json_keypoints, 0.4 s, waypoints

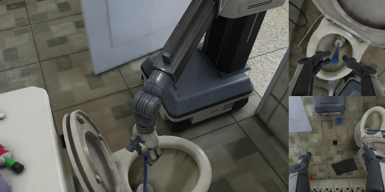R 593 86 935, 0 0 -100, 0 100 0, 126, tips 0 -75 146, 12 74 147, -12 74 147. L 581 565 546, 5 10 -99, 43 -90 -7, 28, tips 0 22 146, 12 -23 147, -12 -23 147. Camera 758 972 1377, -25 -60 -76, -92 39 0
{"right": {"points": [593.0, 86.2, 1055.1, 592.7, 13.0, 935.2, 592.8, 159.1, 935.0], "thumb": [0.0, -74.9, 145.6], "index": [11.5, 73.6, 146.7], "middle": [-11.5, 73.6, 146.7]}, "left": {"points": [574.5, 553.1, 665.0, 591.3, 543.4, 544.1, 570.8, 586.9, 547.4], "thumb": [0.0, 22.3, 145.5], "index": [11.5, -23.0, 146.8], "middle": [-11.5, -23.0, 146.8]}}

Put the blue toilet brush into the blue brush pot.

{"right": {"points": [592.8, 86.1, 1055.1, 592.7, 13.0, 935.2, 592.8, 159.1, 935.1]}, "left": {"points": [574.1, 553.2, 647.8, 588.1, 550.3, 527.5, 573.8, 580.8, 529.8], "thumb": [0.0, 14.9, 145.4], "index": [11.5, -14.5, 146.9], "middle": [-11.5, -14.5, 146.9]}}
